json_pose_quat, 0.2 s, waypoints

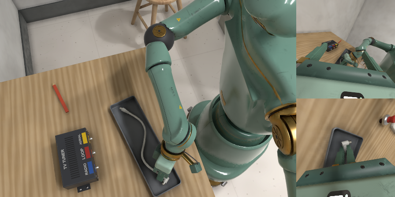R 440 250 25, 25 36 -90, 55 71 44, 9. L 399 415 292, 57 -81 -11, -79 -58 18, 110. Camera 505 392 920, -7 -42 -90, -99 15 0
{"right": {"position": [0.440, 0.250, 0.025], "rotation": [0.065, 0.311, 0.923, 0.216], "gripper": 0.009}, "left": {"position": [0.399, 0.415, 0.292], "rotation": [0.359, 0.688, -0.282, 0.564], "gripper": 0.110}}

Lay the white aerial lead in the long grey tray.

{"right": {"position": [0.441, 0.250, 0.026], "gripper": 0.024}, "left": {"position": [0.399, 0.414, 0.292]}}
